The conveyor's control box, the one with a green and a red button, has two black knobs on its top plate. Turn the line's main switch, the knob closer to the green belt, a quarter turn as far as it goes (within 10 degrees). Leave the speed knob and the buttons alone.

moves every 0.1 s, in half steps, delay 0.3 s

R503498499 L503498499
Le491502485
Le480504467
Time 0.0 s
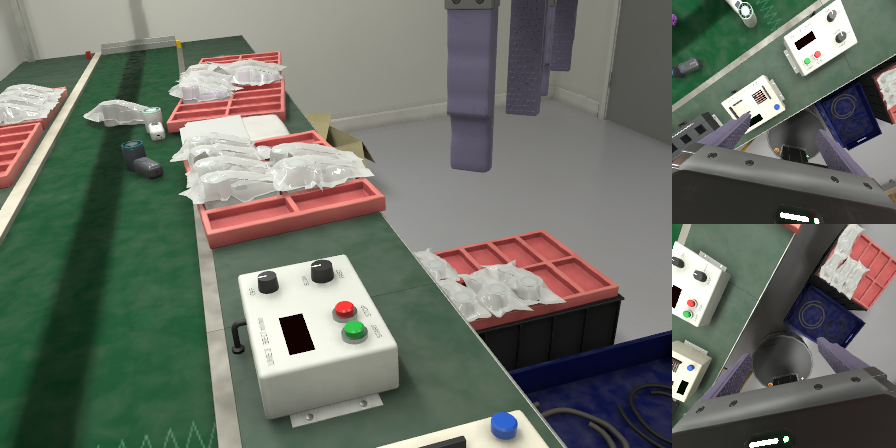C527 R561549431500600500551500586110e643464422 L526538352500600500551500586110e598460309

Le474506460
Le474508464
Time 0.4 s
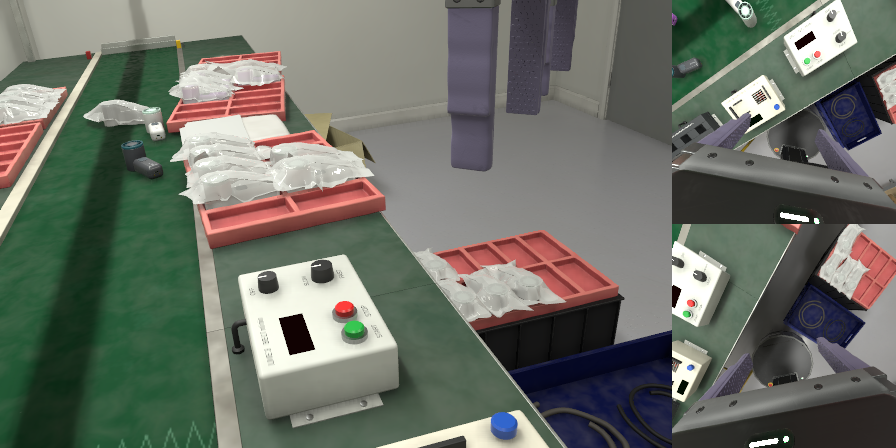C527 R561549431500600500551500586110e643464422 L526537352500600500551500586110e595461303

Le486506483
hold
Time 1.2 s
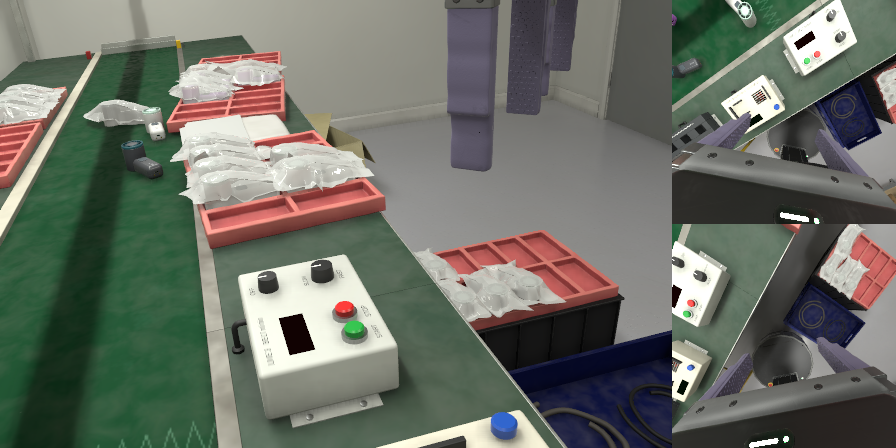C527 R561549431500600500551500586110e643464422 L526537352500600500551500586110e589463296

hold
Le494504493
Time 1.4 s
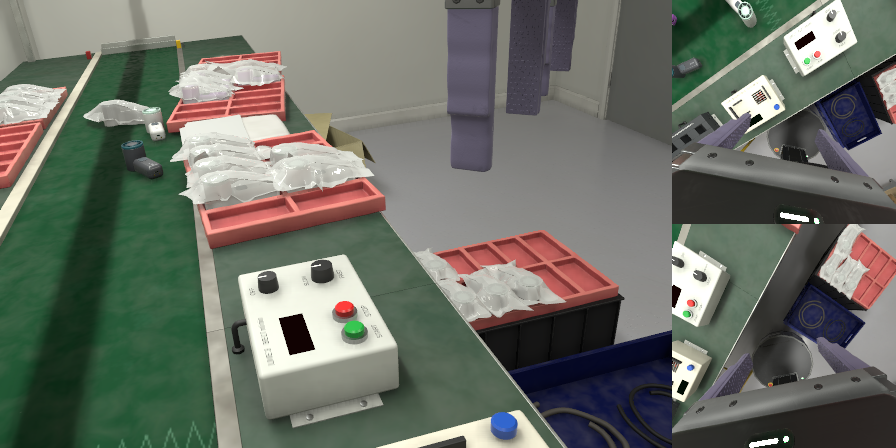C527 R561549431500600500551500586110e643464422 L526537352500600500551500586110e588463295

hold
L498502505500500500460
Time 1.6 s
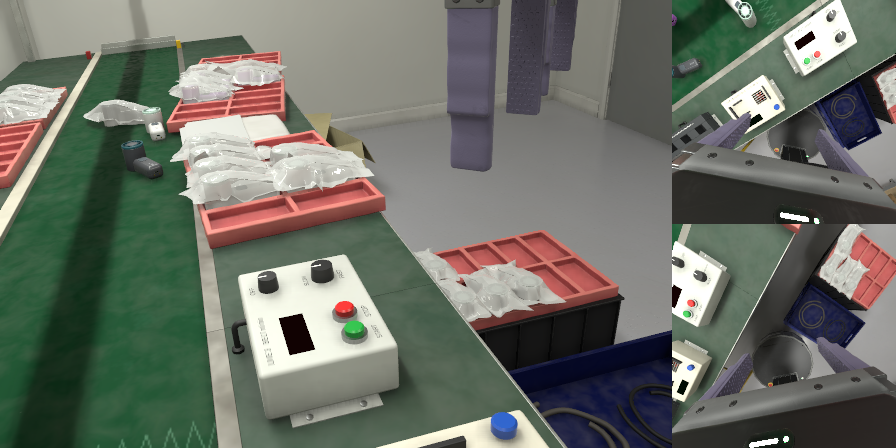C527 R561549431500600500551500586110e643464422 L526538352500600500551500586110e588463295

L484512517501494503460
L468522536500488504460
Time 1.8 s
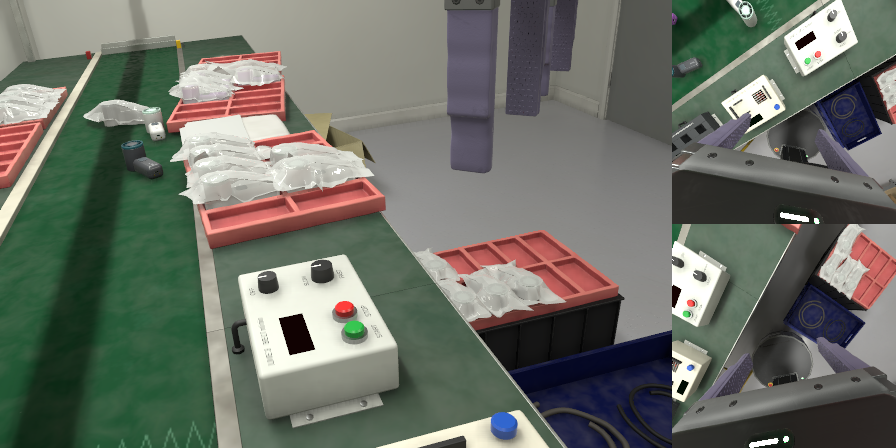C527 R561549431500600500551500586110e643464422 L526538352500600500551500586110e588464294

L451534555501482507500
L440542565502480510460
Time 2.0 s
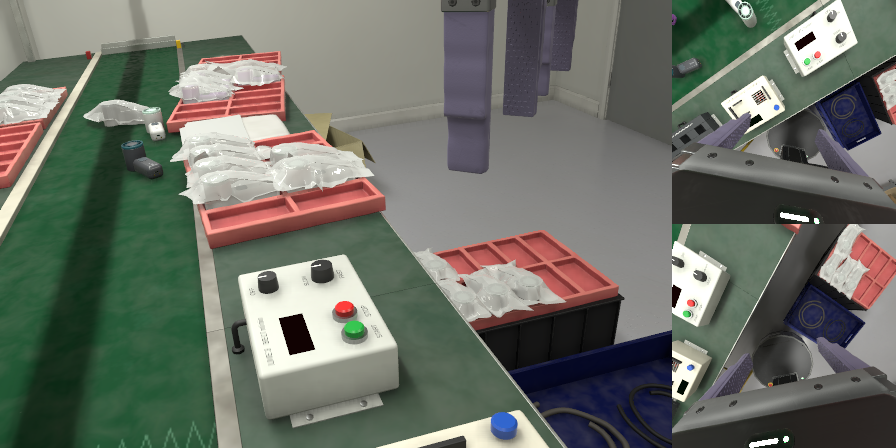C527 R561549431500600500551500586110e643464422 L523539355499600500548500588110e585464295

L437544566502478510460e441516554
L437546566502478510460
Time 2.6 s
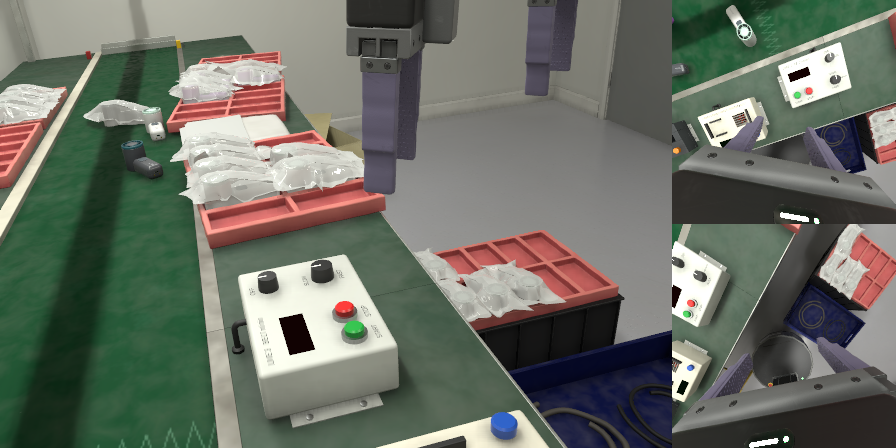C527 R561549431500600500551500586110e643464422 L505553374492600499528503596061e565470312

L439554563504478511500
L440556561502478510500
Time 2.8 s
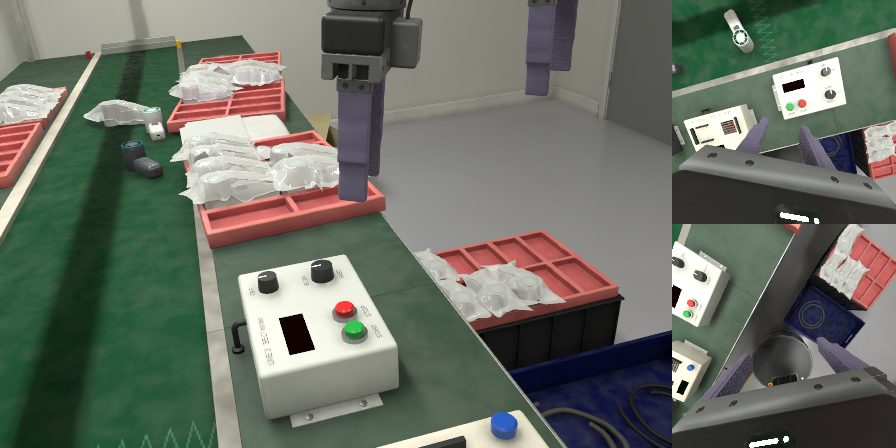C527 R561549431500600500551500586110e643464422 L498559381489599499519503598043e559474319

L443558560502478510500
L445562559504478511500
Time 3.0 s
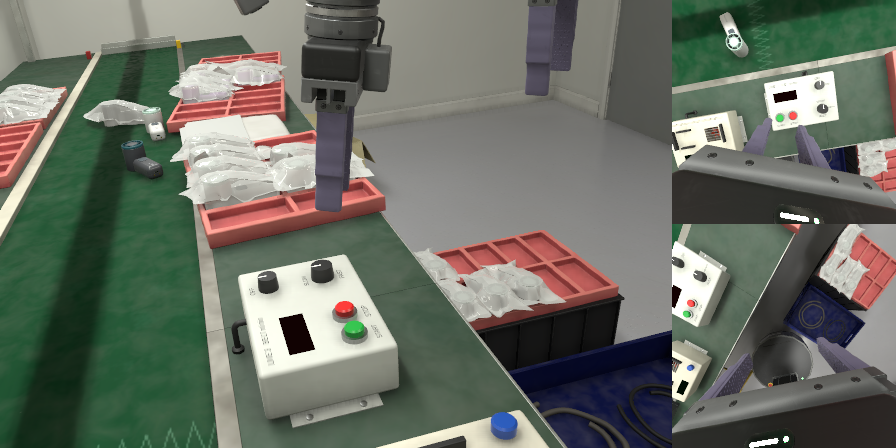C527 R561549431500600500551500586110e644464422 L491565388486599499511503599042e554479326

L447564555504478511500
L449564550502480510500
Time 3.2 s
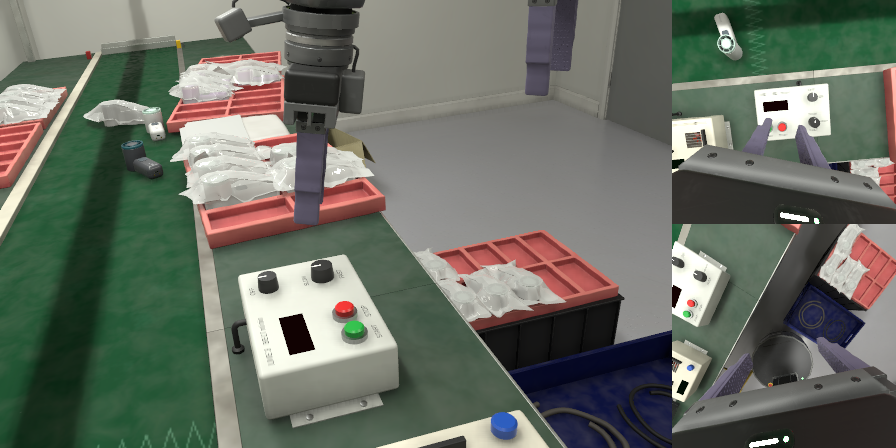C527 R561549431500600500551500586110e644464422 L483573397483598497500503600042e550485334

L460556541503484508500
L472546529503486508500
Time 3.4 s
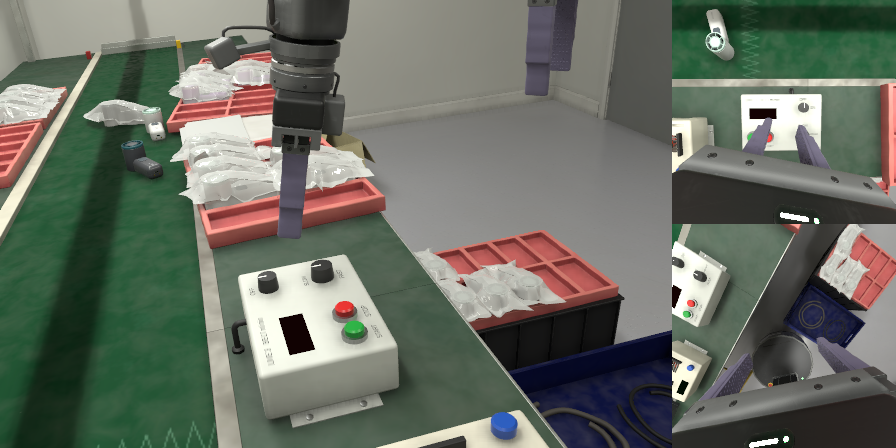C527 R561549431500600500551500586110e644464422 L479579401481598497493502600042e547493342

L481530518502490505500
L489518510503494503500
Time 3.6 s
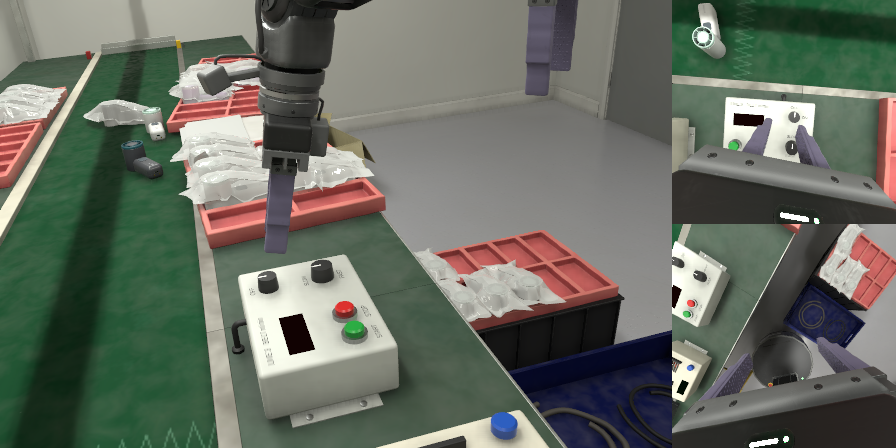C527 R561549431500600500551500586110e644464422 L474586406479598496487502599042e545500348

L496508505501498503500
hold
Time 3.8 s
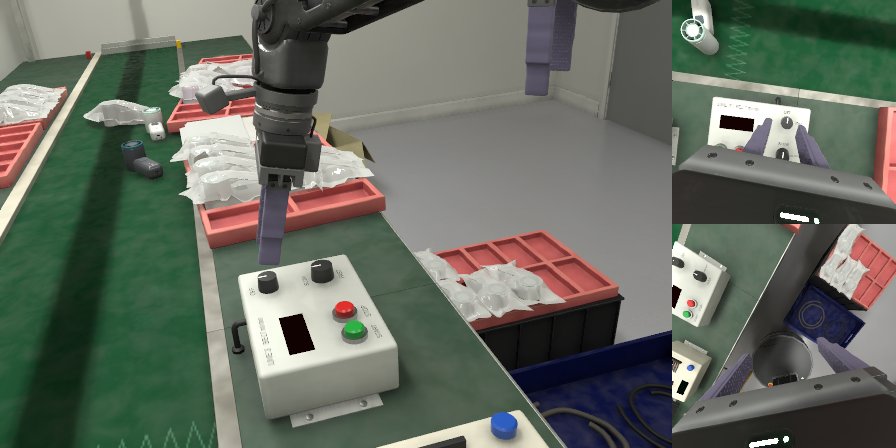C527 R561549431500600500551500586110e644464422 L472590408477597495483501598042e544505351

L501498498
hold
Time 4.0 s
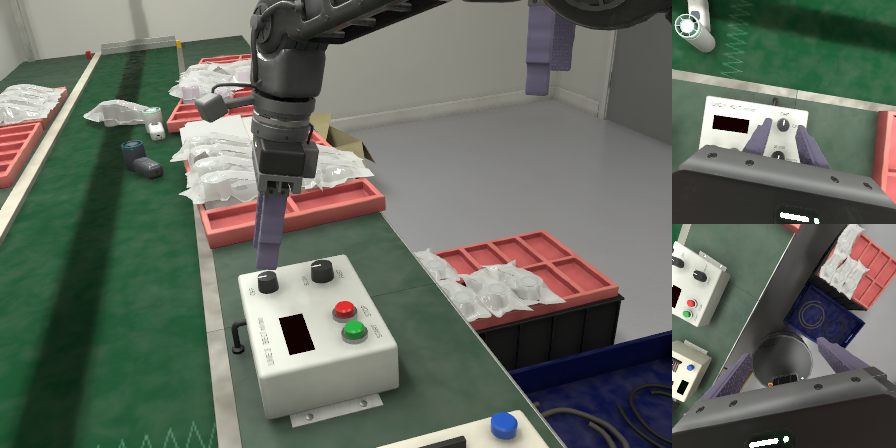C527 R561549431500600500551500586110e644464422 L471591409476597495482500598042e544506352

hold
hold
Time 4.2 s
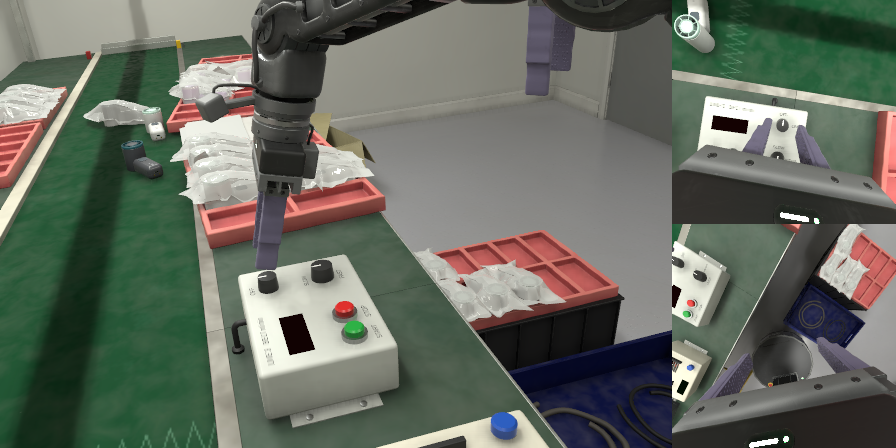C527 R561549431500600500551500586110e644464422 L471591409476597495482500598042e544506352

hold
L503496497
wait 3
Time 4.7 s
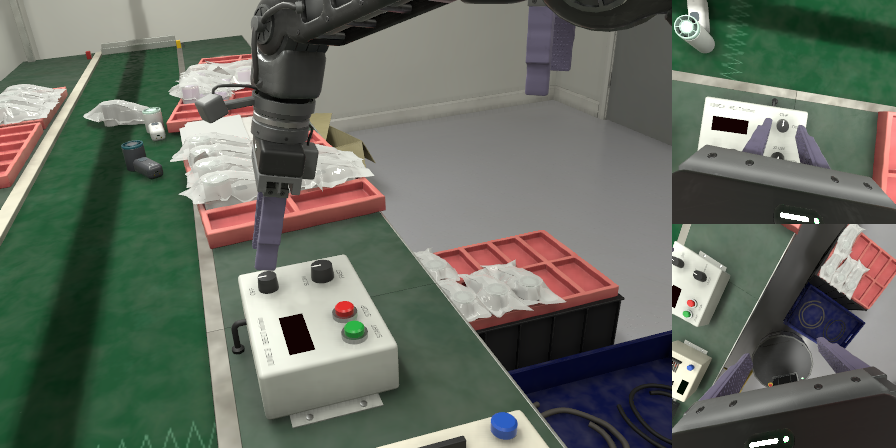C527 R561549431500600500551500586110e644464422 L471591409476597495482500598042e544506352

L498518499
L496538498
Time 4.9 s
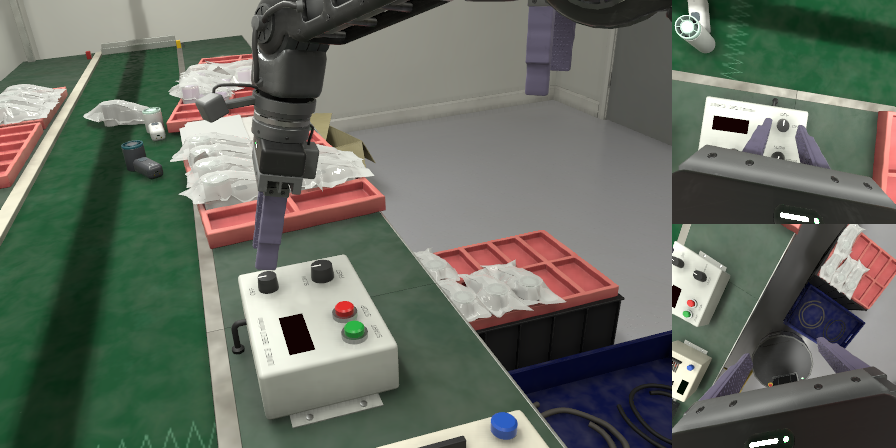C527 R561549431500600500551500586110e644464422 L471591409476597495482500598042e544506352

L497540497
L498528499502500501500
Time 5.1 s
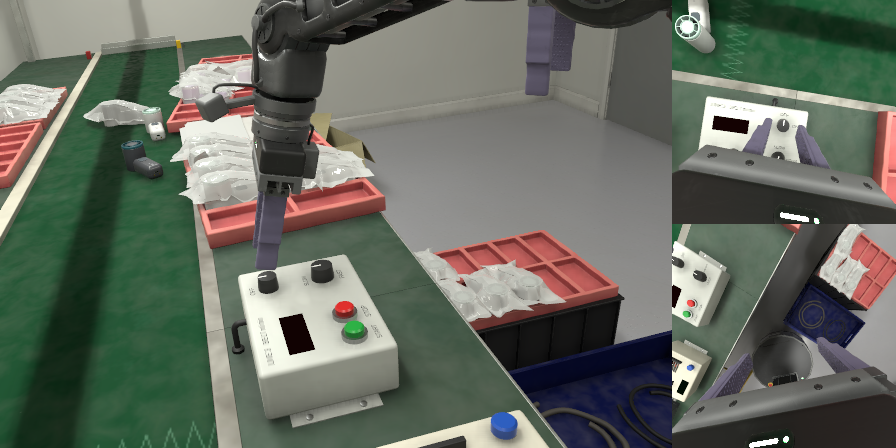C527 R561549431500600500551500586110e644464422 L471592409476597495482500598042e544507352

L503518499
L503512499
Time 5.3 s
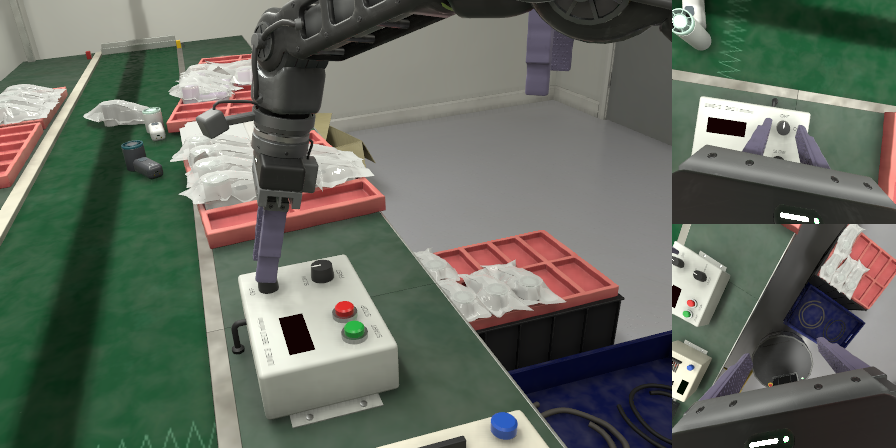C527 R561549431500600500551500586110e644464422 L470598409476597495482500598042e543509353

hold
hold
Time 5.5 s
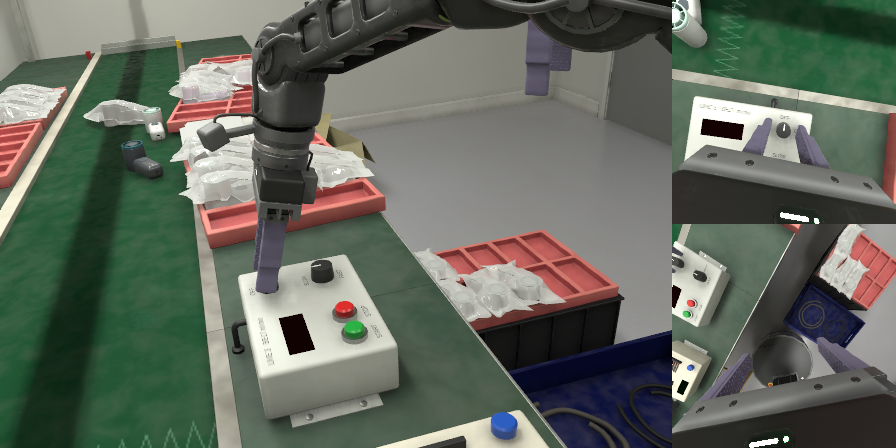C527 R561549431500600500551500586110e644464422 L470600409476597496482500598042e543509353

hold
L503498499500500500471
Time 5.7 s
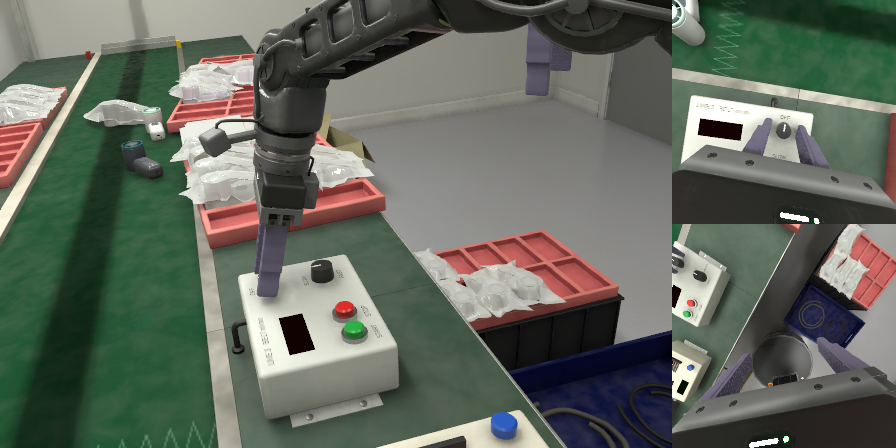C527 R561549431500600500551500586110e644464422 L470600409476597496482500598042e543510353

hold
hold
hold
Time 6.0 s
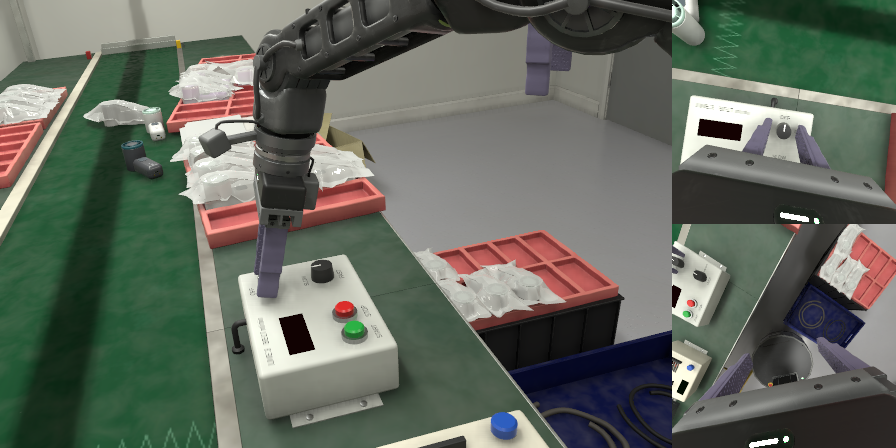C527 R561549431500600500551500586110e644464422 L470600409476597496482500598042e543510353

hold
hold
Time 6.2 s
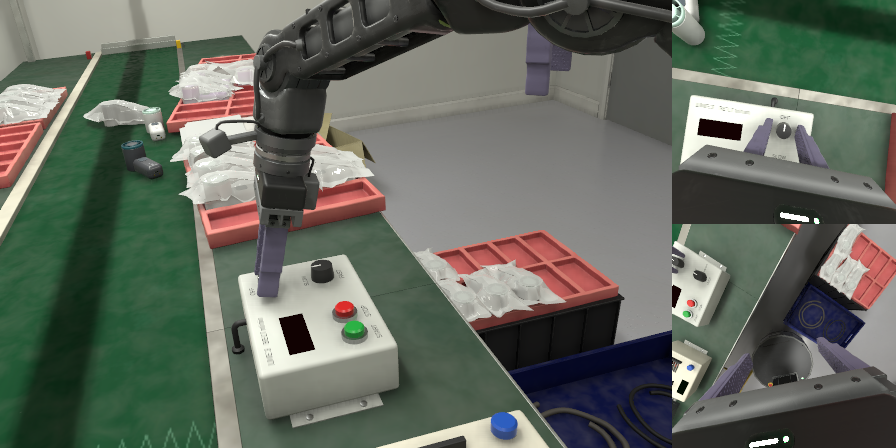C527 R561549431500600500551500586110e644464422 L470600409476597496482500598031e543510353

L501498498500504500500
L501498498500510500500
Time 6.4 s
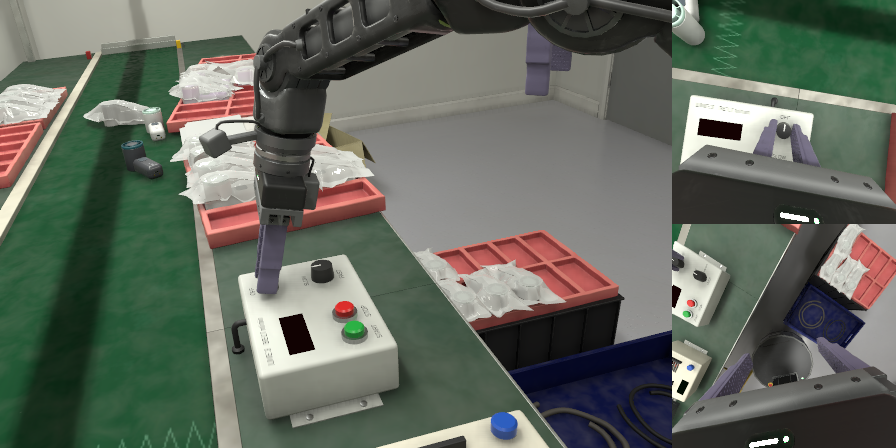C527 R561549431500600500551500586110e644464422 L470600409476597496482500598025e543510353

L501498498500518500500
L500498500500530500500
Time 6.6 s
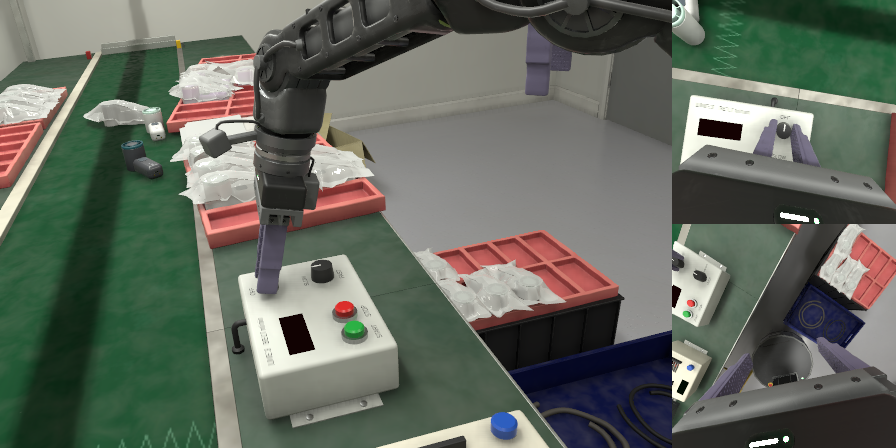C527 R561549431500600500551500586110e644464422 L470600409476597496484500599025e543510353

L500498500500538500500
L500498500502538501500
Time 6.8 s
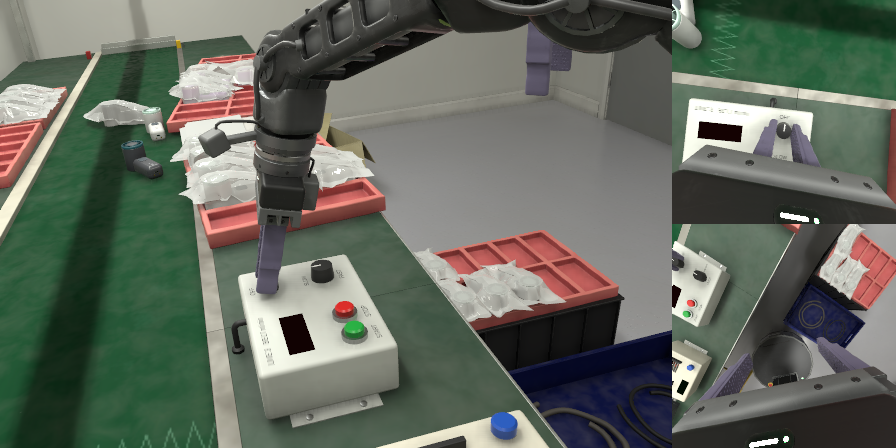C527 R561549431500600500551500586110e644464422 L470600409476597497489500599025e542509352

L500498500502538501500
L500498500502538501500
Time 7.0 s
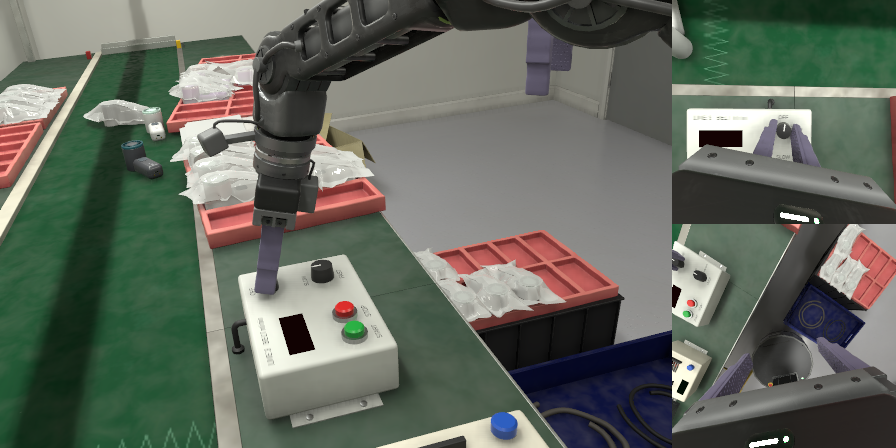C527 R561549431500600500551500586110e644464422 L470600409476597501504500600025e542508350

L502498501500538500500
L502498501500538500500
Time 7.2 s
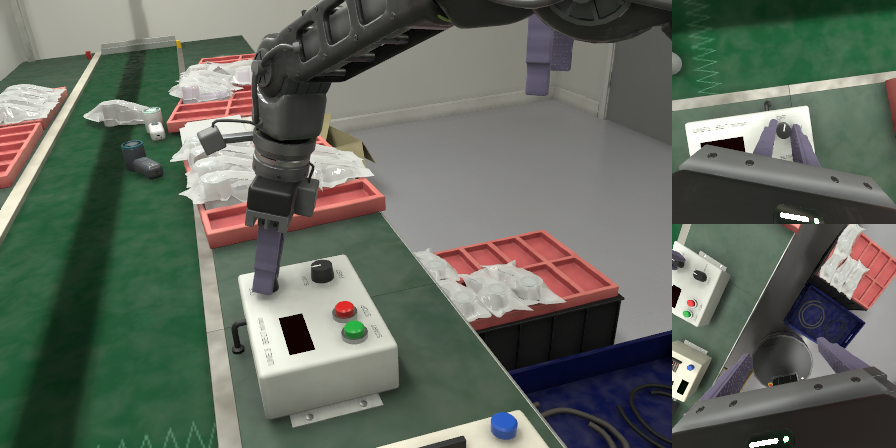C527 R561549431500600500551500586110e644464422 L470600409476597504518500598025e541506347

L502498501502538501500e484506473
L503498499503538499500
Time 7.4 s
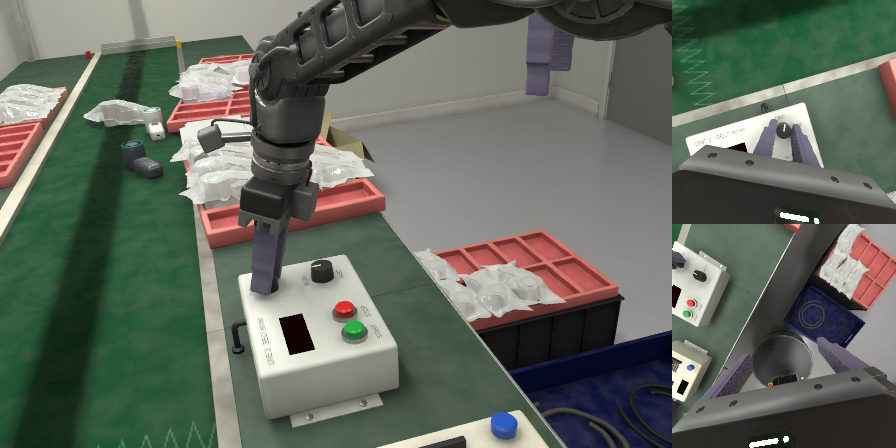C527 R561549431500600500551500586110e644464422 L470600409477597508533500594025e540506345

L503498499501538498500
L503498499500538500500
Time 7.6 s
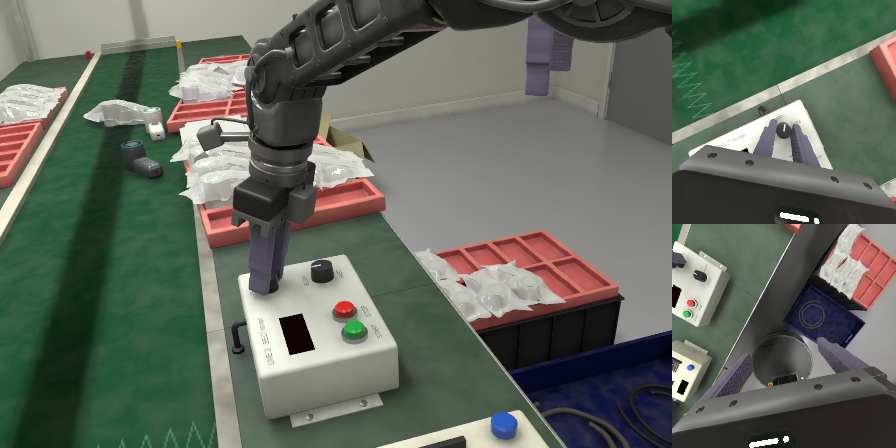C527 R561549431500600500551500586110e644464422 L470600409479597512550500587025e539506342

L502498501500538500500
L502498501500538500500
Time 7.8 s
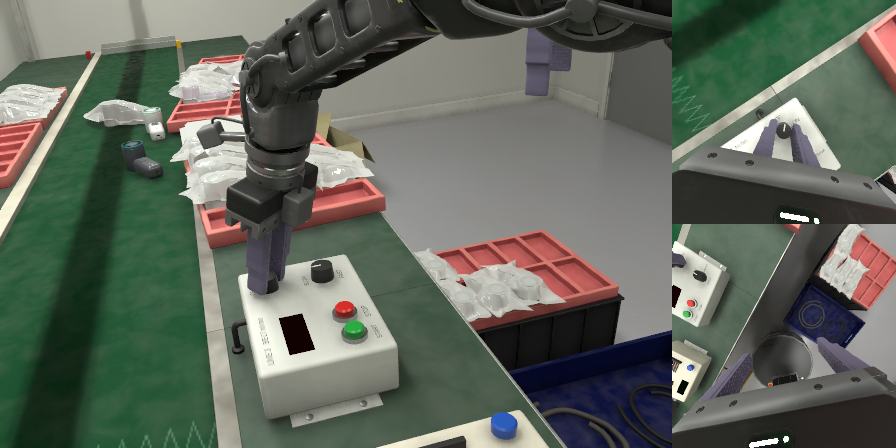C527 R561549431500600500551500586110e644464422 L470600409481597515562500578025e537507340

L503498499502538501500
L503498499503538499500
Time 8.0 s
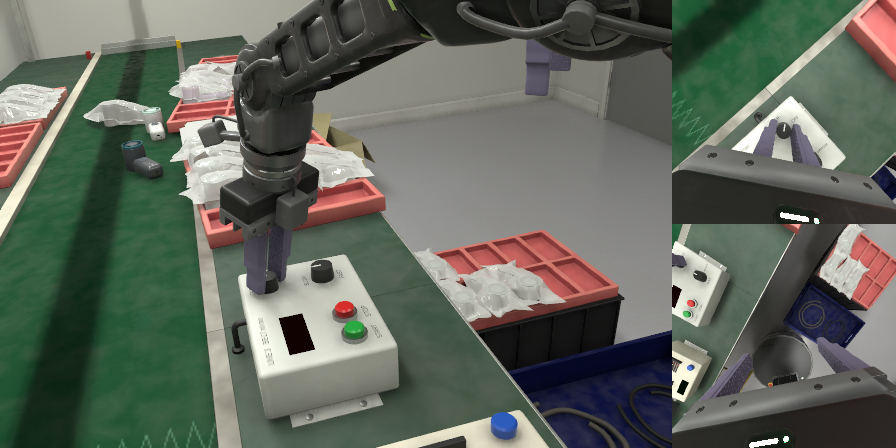C527 R561549431500600500551500586110e644464422 L470600409484597517573500568025e536508338

L503498499501538498500
L503498499500538500500
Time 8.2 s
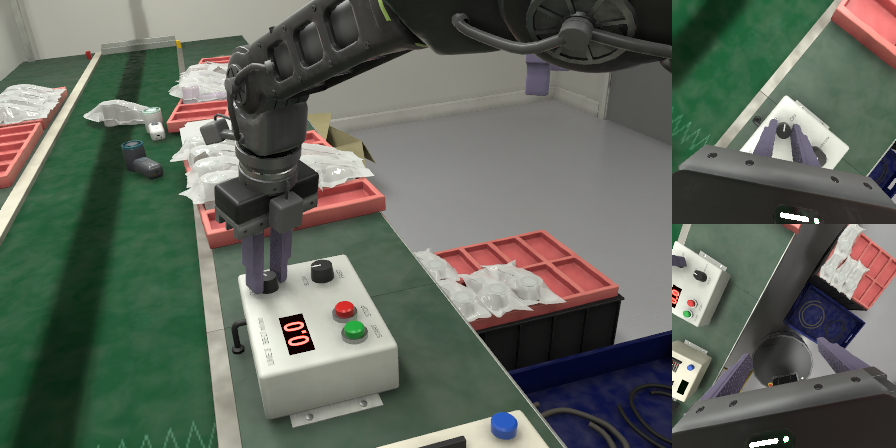C527 R561549431500600500551500586110e644464422 L470600409485597519580500560025e535509336

L503498499500538500500
L503500499500538500500
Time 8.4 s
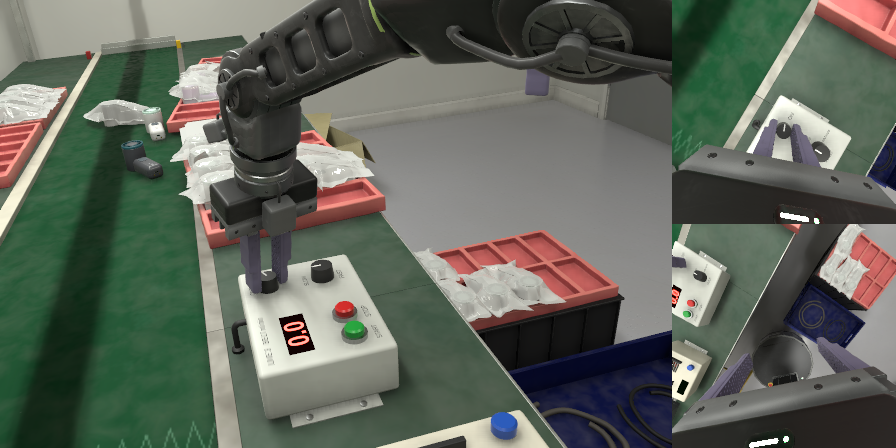C527 R561549431500600500551500586110e644464422 L471600410489597521588500547025e534511335

L503500499501532498500
L503500499501524498500
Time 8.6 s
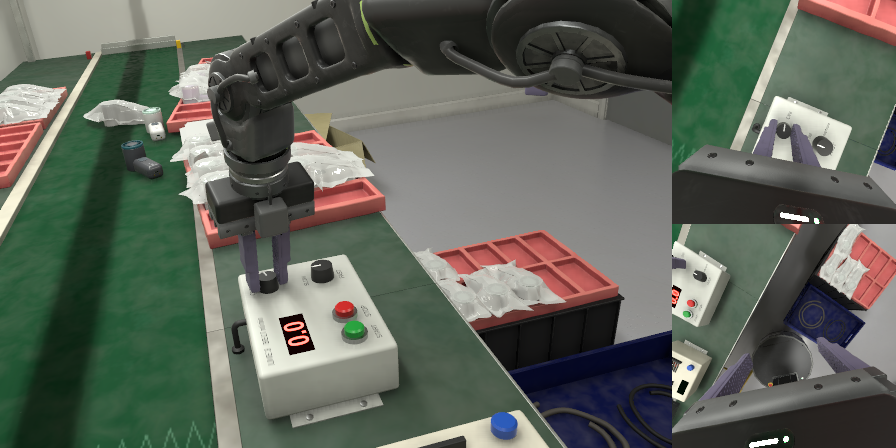C527 R561549431500600500551500586110e644464422 L471600410492597523594500534025e533513335

L503500499500516500500
hold
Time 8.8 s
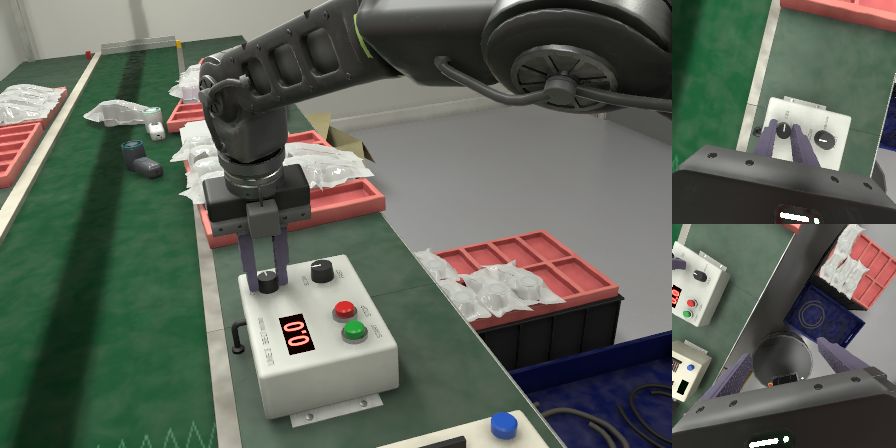C527 R561549431500600500551500586110e644464422 L471600410495597523598500521025e533515335

hold
L503500499500502500517
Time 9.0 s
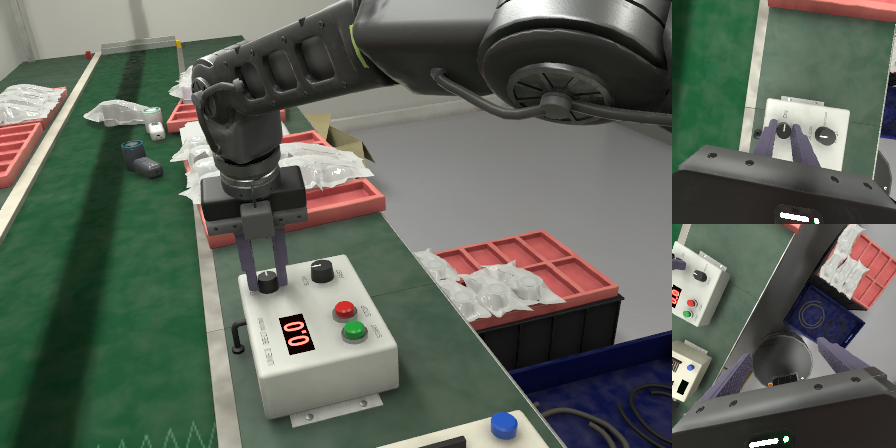C527 R561549431500600500551500586110e644464422 L471600410497597524599500515025e532516335

hold
hold
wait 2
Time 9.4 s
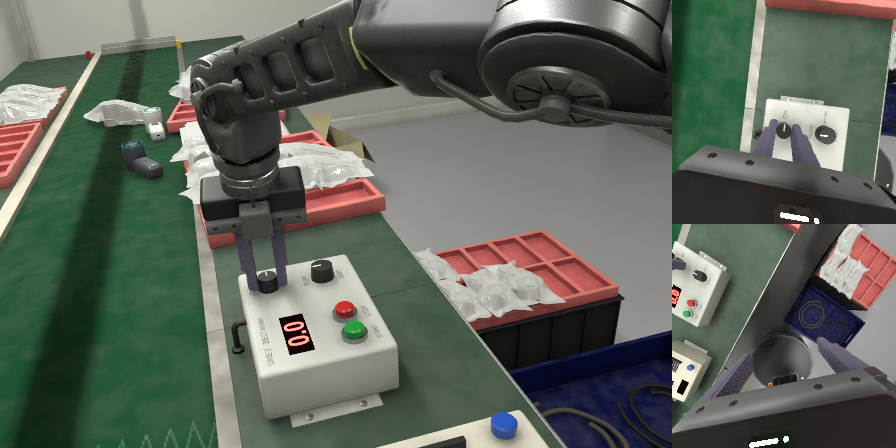C527 R561549431500600500551500586110e644464422 L471600410497597524599500514025e532516335

hold
L501494498
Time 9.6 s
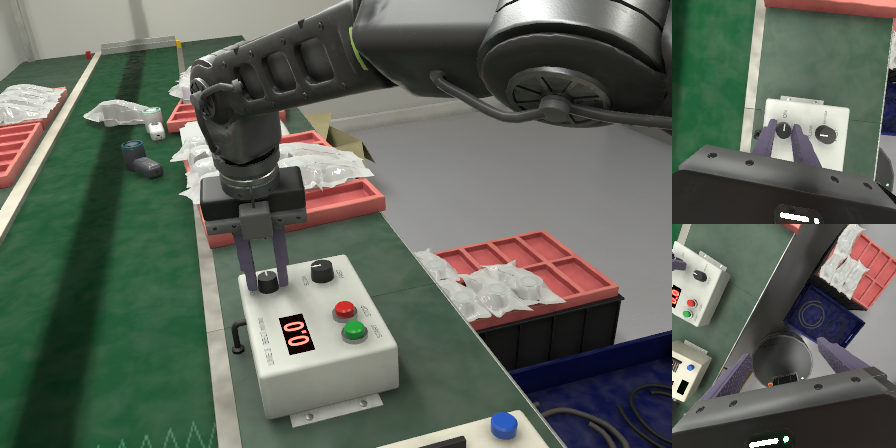C527 R561549431500600500551500586110e644464422 L471601410497597524599500514041e532516335

L501480498
L501460498
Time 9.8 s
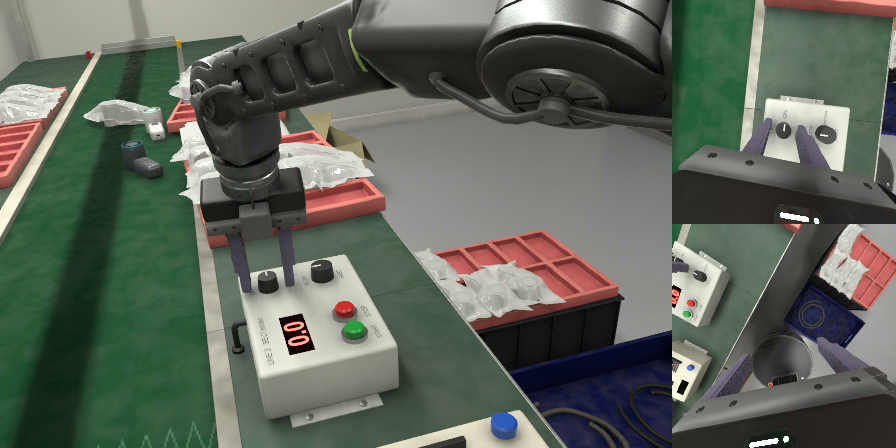C527 R561549431500600500551500586110e644464422 L471600410497597524599500514042e532516335

L504436495
L504418491
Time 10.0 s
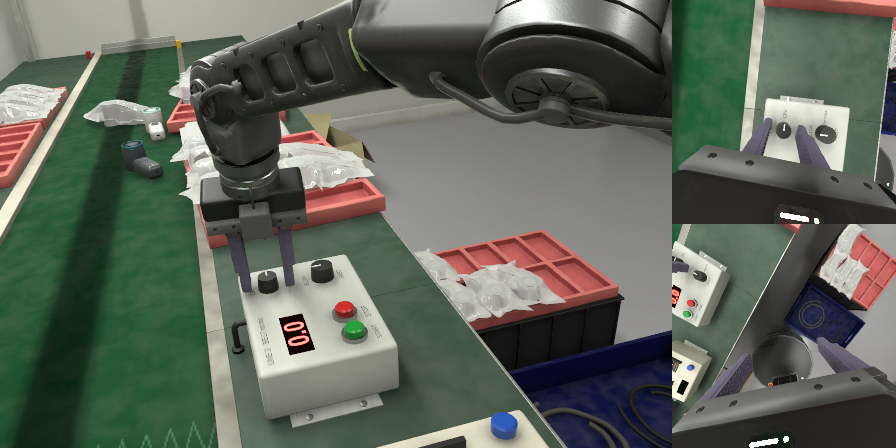C527 R561549431500600500551500586110e644464422 L471599409497597524599500514042e532516335

L503410488
L504412486
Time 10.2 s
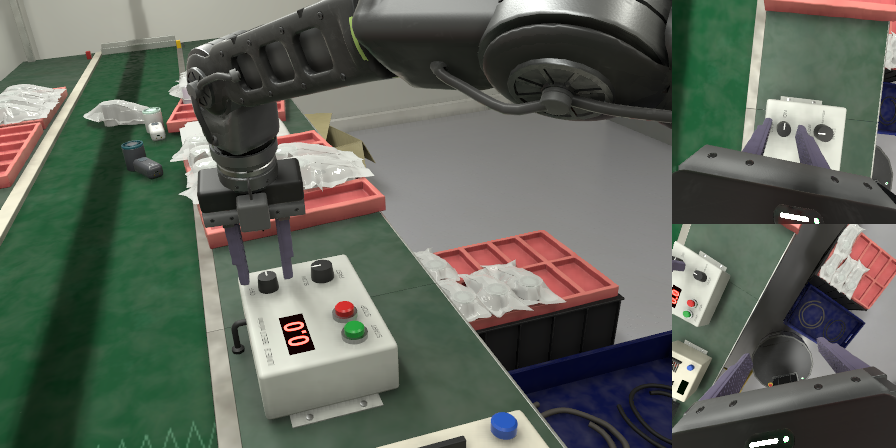C527 R561549431500600500551500586110e644464422 L471592409497597524599500514042e533512334

L504430486
L503448488
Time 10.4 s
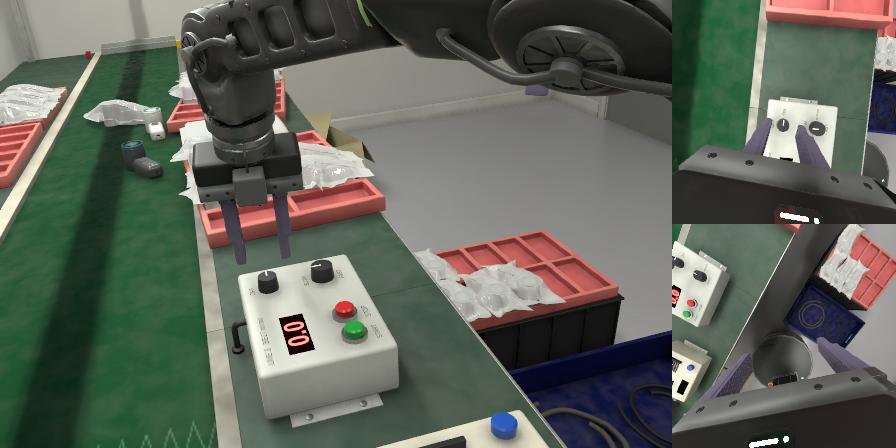C527 R561549431500600500551500586110e644464422 L471585408497597524599500514042e535508334

L503470493
hold
